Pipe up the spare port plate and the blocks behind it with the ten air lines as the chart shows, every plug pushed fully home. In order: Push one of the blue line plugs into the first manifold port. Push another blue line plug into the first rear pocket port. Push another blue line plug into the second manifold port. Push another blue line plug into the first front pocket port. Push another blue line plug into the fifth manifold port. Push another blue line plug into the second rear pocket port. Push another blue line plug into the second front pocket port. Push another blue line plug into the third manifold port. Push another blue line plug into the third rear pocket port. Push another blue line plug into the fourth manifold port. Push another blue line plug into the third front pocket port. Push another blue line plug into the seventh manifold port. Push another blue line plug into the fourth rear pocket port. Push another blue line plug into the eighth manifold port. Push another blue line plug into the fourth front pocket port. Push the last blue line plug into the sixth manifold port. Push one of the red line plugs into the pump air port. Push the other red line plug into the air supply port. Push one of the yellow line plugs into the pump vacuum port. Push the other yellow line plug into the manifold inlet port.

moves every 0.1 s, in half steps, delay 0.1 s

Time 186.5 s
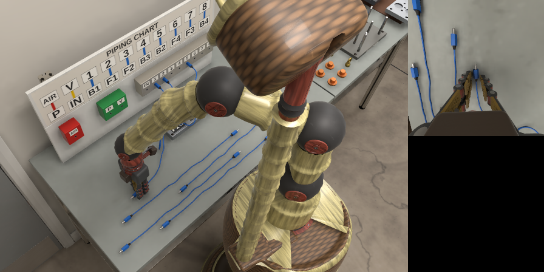C556 R452820410500600500426500568023e515668392

hold
hold
R502502498
hold
hold
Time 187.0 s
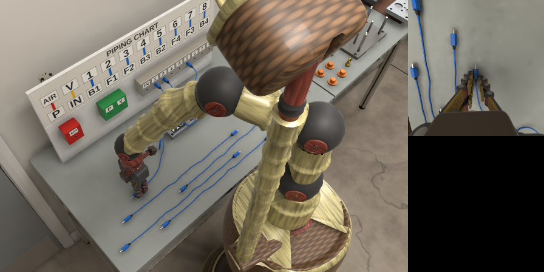C556 R452820410500600500426500568013e515668392

hold
hold
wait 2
R502494500
R502484500
R504460502500506500500
